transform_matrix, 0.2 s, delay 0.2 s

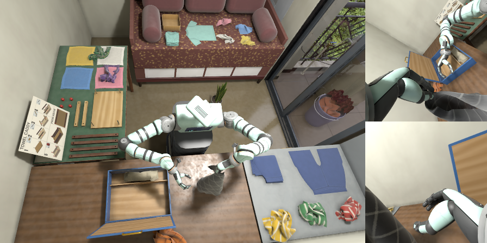R 501 -116 287, 16 88 -45, 98 -18 0, 38, tips 13 15 104, 18 65 105, 3 65 105. L 490 32 478, 18 -1 -98, -25 97 -5, 0, tips 12 -33 105, 20 -42 105, 4 -44 106. Base. Camera 720 -303 1580, -44 13 -89, 10 99 9
right matrix: 0.081 0.983 0.165 0.501 0.438 -0.183 0.880 -0.116 0.895 0.001 -0.446 0.287; gripper: 0.038; thumb: 0.013 0.015 0.104; index: 0.018 0.065 0.105; middle: 0.003 0.065 0.105
left matrix: -0.951 -0.255 0.176 0.490 -0.259 0.966 -0.005 0.032 -0.168 -0.050 -0.984 0.478; gripper: 0.000; thumb: 0.012 -0.033 0.105; index: 0.020 -0.042 0.105; middle: 0.004 -0.044 0.106
base: 0.000 0.000 0.000

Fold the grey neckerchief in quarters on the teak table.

right matrix: 0.072 0.983 0.169 0.484 0.403 -0.184 0.897 -0.053 0.912 0.004 -0.409 0.267; gripper: 0.041; thumb: 0.013 0.012 0.104; index: 0.018 0.066 0.105
left matrix: -0.951 -0.255 0.175 0.511 -0.258 0.966 0.005 0.066 -0.170 -0.041 -0.985 0.478; thumb: 0.015 -0.052 0.097; index: 0.017 -0.032 0.101; middle: 0.004 -0.038 0.103
